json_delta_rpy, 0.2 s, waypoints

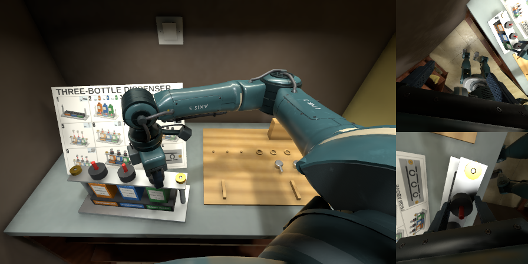R 399 -125 145, 1 0 -100, -98 18 -1, 51. L 331 253 542, 0 0 -100, 0 -100 0, 110. Base. Head -35 41. Camera 98 -48 549, 61 -43 -66, -58 -82 0

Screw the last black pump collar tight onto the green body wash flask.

{"right": {"position": {"x": -0.2, "y": 0.0, "z": -0.2}, "rotation": {"roll": 0.0, "pitch": -0.1, "yaw": 11.5}, "grip": 0.35}, "base": {"forward": 0.0, "left": 0.1, "turn_left": 0.0}, "head": {"pan": 0.1, "tilt": -0.1}}
